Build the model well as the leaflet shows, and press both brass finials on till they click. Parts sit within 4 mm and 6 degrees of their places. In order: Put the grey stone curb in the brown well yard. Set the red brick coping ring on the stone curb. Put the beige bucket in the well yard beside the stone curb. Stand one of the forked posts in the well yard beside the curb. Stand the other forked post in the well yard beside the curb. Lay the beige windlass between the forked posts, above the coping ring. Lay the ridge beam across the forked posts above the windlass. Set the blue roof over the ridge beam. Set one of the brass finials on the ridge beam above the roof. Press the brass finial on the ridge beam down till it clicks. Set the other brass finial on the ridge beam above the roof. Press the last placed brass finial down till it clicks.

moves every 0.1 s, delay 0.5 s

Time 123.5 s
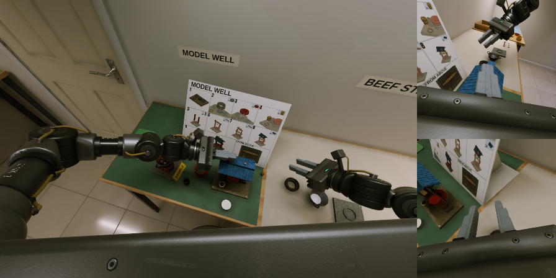C555 R576642320454560565582500558031e653562252 L519629321598516492492501400000e394594311

L500491500
hold
hold
hold
R493507497500503500510 L493494501
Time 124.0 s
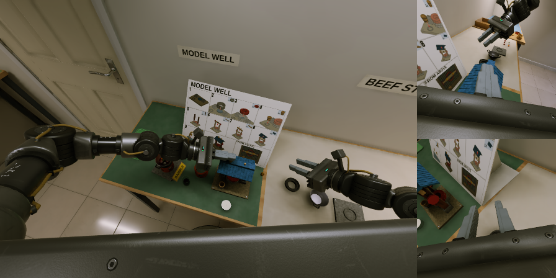C556 R576642320454560565582500558031e653562251 L518628319598519492492500400000e392593310

R484514495500507500500 L485489500500499502500
R473522494500512500500 L478490497500496508500
R467527495499515500500 L475495493500494513540
R465529495499514500500 L476499493500493516540
R468528497499511499500 L479502494500492518540e490469508
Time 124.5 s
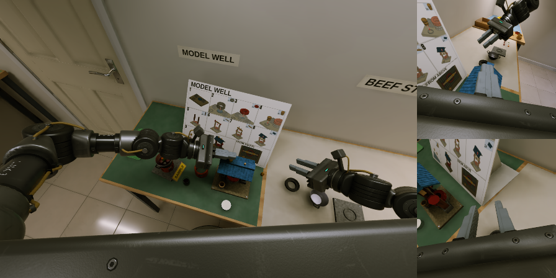C556 R576642320454560565582500558031e653562251 L518626319598520492492500400000e392591311

R478523500499507499500 L483503495499492519538e498469512
R489517503 L484503496499493518500e502471512
R497509504 L484503495500494514500e501477508
L485502495500496510500e500482505
L490501496
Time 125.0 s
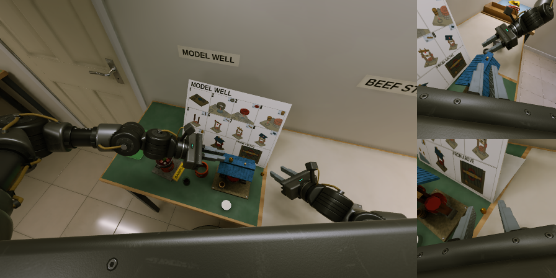C556 R561655317469561573592501539041e645589251 L507623318593538501501499400019e383582310

hold
L500501500500500501500
R500500500 L501500500
L501500500
R500502500
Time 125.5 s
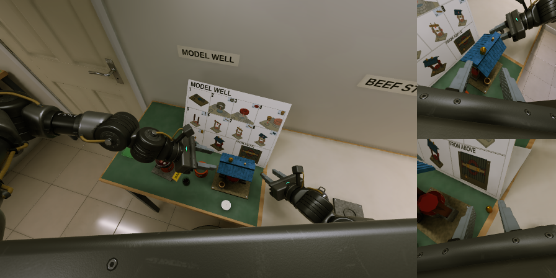C556 R556660318472562573594500535041e636603250 L499624315580559510512500401050e382569315

R498508504500501500500
R497516508
R497522510
R496523510
R497519508
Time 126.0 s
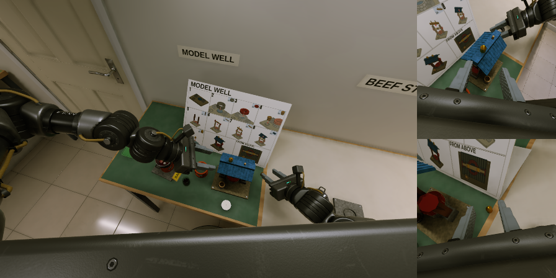C556 R556660318472562574594500535041e636603250 L499624315579560510512500401050e382568315

R498513506
R499506503
R499502501
hold
R500500500500500500460
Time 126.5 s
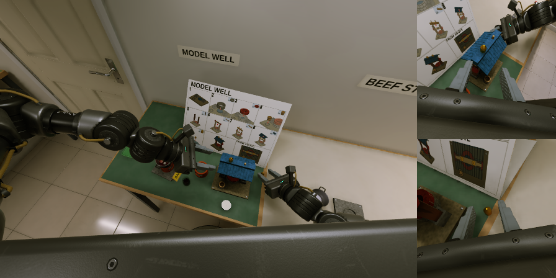C556 R555669322473562574594500535041e633607251 L499624315579560510512500401050e382568315

hold
hold
hold
hold
hold
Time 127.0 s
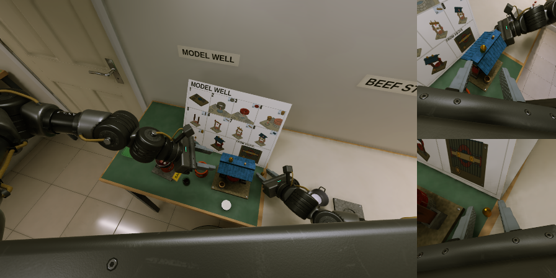C556 R555672324473562574594500535041e632609252 L499624315579560510512500401050e382568315

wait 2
R500489498500499500500
R501476497500497500500
R501463498501491500500
R501456499501484500500
R501455501500480500500
R502458501499479500500
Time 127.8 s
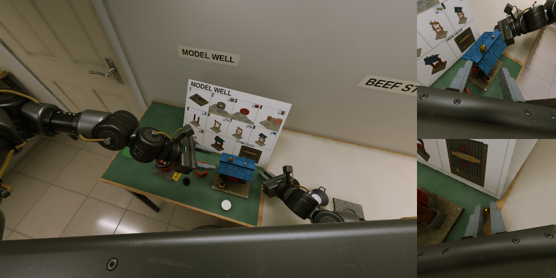C556 R555672324473562574594500535014e632609252 L499624315579560510512500401050e382568315

R501463501499480501500
R498466500500480501500
R495469500500480500500
R492472499500480500500
R488475499499479500500
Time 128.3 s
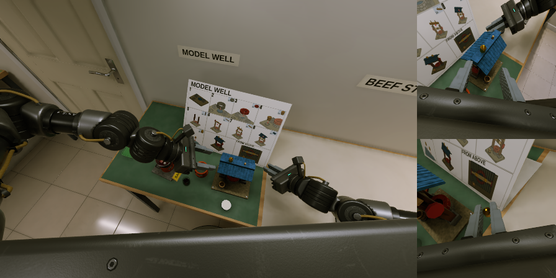C556 R555654323459561568586499552014e642591257 L499624315579560510512500401050e382568315

R484477498499480500500
R477480496500480500500
R470482493500480500500e491504527
R463485491500480500500
R459487489500480500500
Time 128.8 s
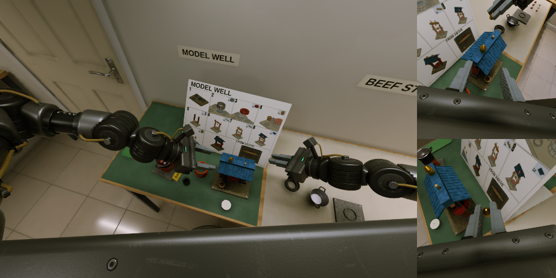C556 R553637323438561549562499578014e649572261 L499624315579560510512500401050e382568315

R459492488500482500500
R465496490500485500500
R478503493500490500500
R492509496500495500500
R499508498
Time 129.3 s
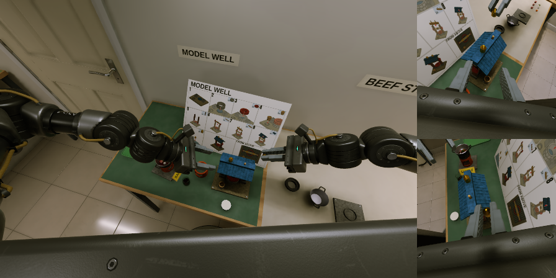C556 R540627321425561524531500595014e646572273 L499624315579560510512500401050e382568315

hold
hold
hold
hold
hold
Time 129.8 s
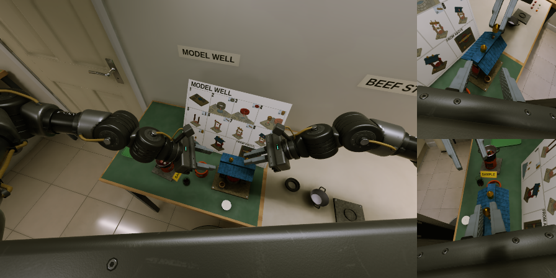C556 R526626316421562507508500600014e638579286 L499624315579560510512500401050e383568315

R500501500
R500503500
R500505500
R500505500
R500504500
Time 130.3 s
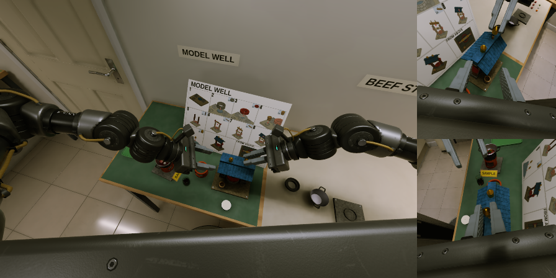C556 R526627316421561507508500600014e637579286 L499624315579560510512500401050e382568315

R500503500
R500503500
R500503500
R500504500
R500505500
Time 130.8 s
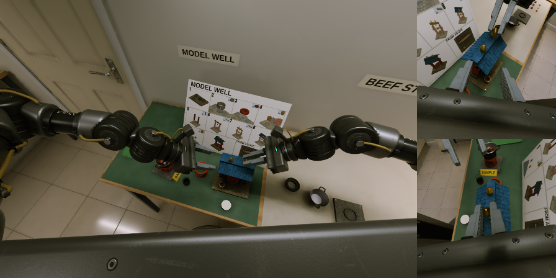C556 R526629316421561507508500600014e637580285 L499624315579560510512500401050e382568315

R500505500
R500504500
R500503500
hold
R500503499499500499500
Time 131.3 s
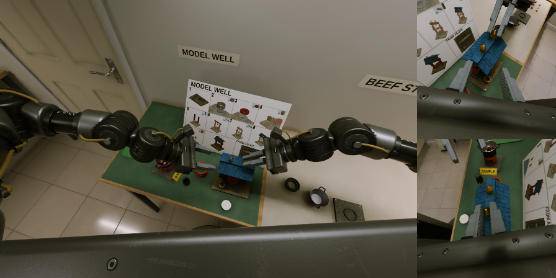C556 R526631316421561507508500600014e637581285 L499624315579560510512500401050e382568315

hold
R500502500
hold
hold
hold
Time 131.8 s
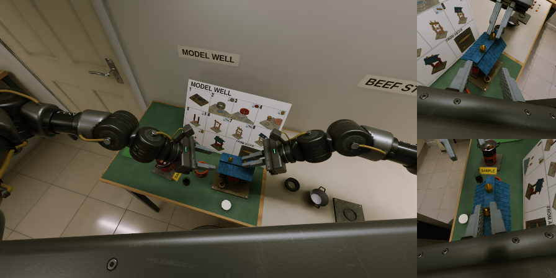C555 R526632317421561507508499600014e637582285 L499624315579560510512500401050e382568315

R500502500500500500514
hold
R500502500500500499500
hold
hold
hold
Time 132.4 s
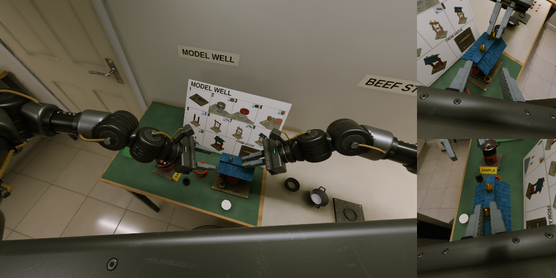C556 R526632316421561506508500600014e637582285 L499624315579560510512500401050e382568315

R499498499500500503500
R499496500500500507500
R499494500501500512500
R498491500502500515500
R497490500502500517500
